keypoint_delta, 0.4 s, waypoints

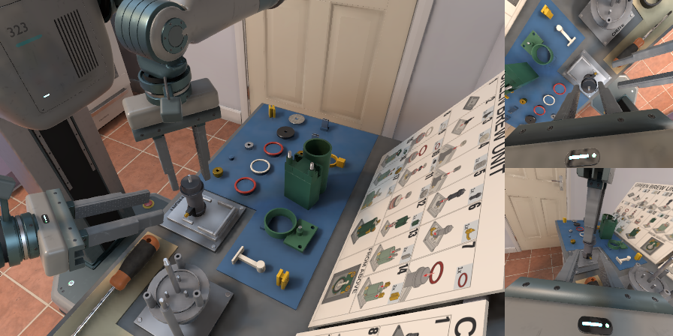R -195 452 377, 76 34 55, 58 0 -81, 46. L -128 431 427, 0 100 0, -92 0 -40, 45. Camera 538, -3 70 72, 100 4 0

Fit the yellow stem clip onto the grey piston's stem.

R500500500499500499499500499 L550450519521500505478500497
